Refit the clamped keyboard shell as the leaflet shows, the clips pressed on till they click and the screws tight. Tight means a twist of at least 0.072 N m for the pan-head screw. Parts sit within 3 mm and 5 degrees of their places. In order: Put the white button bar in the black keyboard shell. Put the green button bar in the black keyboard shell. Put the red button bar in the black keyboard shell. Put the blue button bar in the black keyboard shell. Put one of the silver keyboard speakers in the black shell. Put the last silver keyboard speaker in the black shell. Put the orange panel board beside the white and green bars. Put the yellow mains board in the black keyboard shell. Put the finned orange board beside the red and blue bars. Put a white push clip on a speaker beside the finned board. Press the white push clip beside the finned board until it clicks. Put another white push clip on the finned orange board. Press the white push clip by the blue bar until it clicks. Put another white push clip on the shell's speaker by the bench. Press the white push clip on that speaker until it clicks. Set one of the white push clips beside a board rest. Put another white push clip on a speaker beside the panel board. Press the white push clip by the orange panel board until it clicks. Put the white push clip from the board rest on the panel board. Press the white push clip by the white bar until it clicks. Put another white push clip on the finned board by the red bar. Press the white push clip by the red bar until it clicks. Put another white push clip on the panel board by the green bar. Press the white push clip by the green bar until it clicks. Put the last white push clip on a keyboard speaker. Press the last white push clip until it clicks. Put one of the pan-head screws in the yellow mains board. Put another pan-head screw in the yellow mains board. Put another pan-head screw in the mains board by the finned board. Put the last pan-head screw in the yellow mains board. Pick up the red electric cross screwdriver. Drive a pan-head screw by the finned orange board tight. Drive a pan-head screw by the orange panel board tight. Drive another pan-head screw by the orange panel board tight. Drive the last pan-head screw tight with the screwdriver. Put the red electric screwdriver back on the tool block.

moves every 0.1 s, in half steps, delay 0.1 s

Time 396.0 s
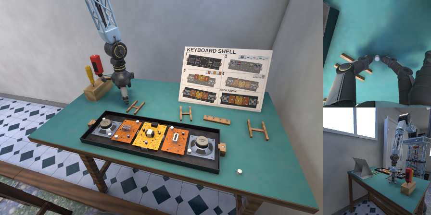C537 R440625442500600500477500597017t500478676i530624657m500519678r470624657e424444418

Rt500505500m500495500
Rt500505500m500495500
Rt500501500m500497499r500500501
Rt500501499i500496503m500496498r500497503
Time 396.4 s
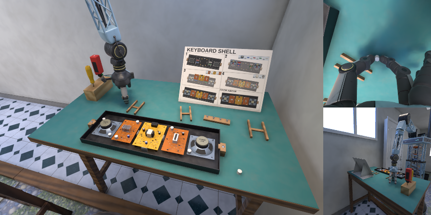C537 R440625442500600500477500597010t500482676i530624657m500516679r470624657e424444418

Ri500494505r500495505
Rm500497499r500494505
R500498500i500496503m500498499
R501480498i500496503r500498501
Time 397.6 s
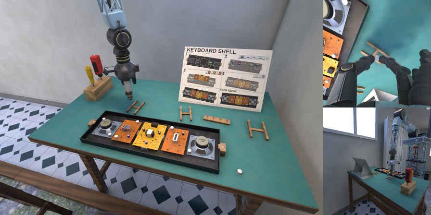C537 R454608423500600501485499599011t500481676i530616664m500515678r470616664e448423407

R559482416500514500500
R560486415500516500500
R562488413500516500500
R559490414499516502500e596490431
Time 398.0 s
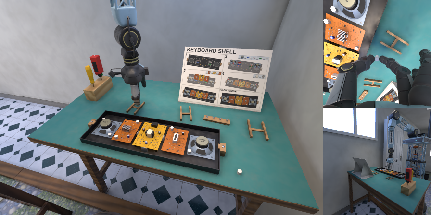C537 R467604405500600501497499600011t500481676i530616664m500515678r470616664e469419394

R559492414499516502500e591490428
R560494415499516502500e585494425
R560494415500516500500
R559496414500516500500
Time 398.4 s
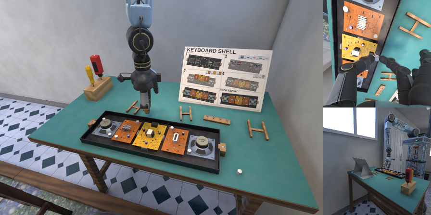C537 R480602386500600500509500600011t500481676i530616664m500515678r470616664e489417377

R559498414500516500500
R560502415498516499500
R560508415498514499500
R559514416500512500500
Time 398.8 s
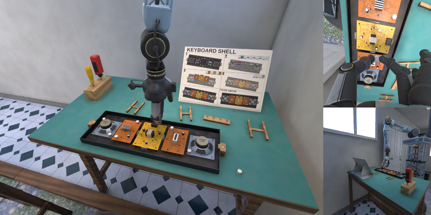C537 R494602367500600500520500598011t500481676i530616664m500515678r470616664e503418360

R558522418500512500500
R549536429500508500500
R536546447500504500500
R521548471
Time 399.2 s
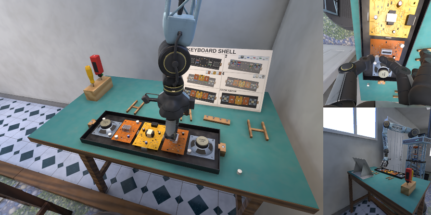C537 R505608351500600500527500596011t500481676i530616664m500515678r470616664e514425344

R509542489
R501524498
hold
hold
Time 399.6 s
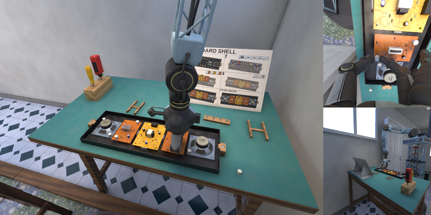C537 R507616348500600500528500596011t500481676i530616664m500515678r470616664e516431343

hold
hold
hold
R499500502
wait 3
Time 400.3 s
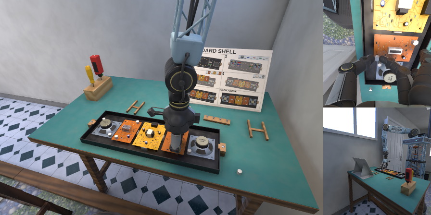C537 R507616348500600500528500596011t500481676i530616664m500515678r470616664e516431343

R500506500
R498514499m500498499
R498516499t500501500m500499500e508518491
R500514500t500499500m500501500
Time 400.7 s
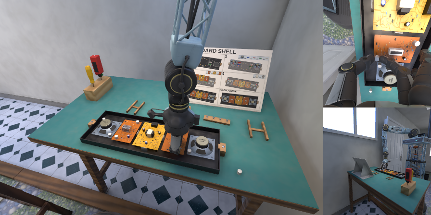C537 R507618348500600500528500596011t500481676i530616664m500516678r470616664e517433343

R500510500
Rt500498500m500501500
Rm500501500
Rt500498500m500502500
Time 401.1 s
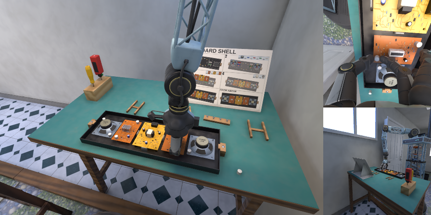C537 R507619348500600500528500596014t500480676i530616664m500517678r470616664e517435342

Rt500499500i500504497m500502500r500504497
Ri500506496m500502500r500506495
R500492500i500507495r500507495
R500486500i500504496r500505496
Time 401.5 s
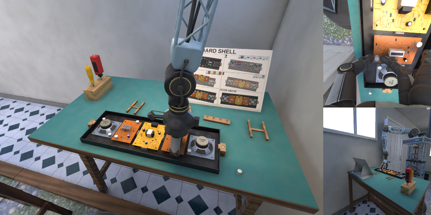C537 R507619348500600500528500596017t500479676i530622659m500519678r470621660e517434342

R503484505i500502498r500503497
R505488512i500502498
R508490522i500503497r500501499
R507494526i500505496
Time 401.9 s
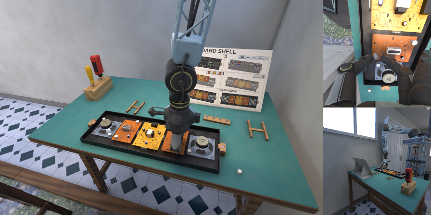C537 R508616351500600500528499596017t500479676i530621660m500519678r470624657e516431345

R506500521
R503506513
R502514504i500501499
R500520497
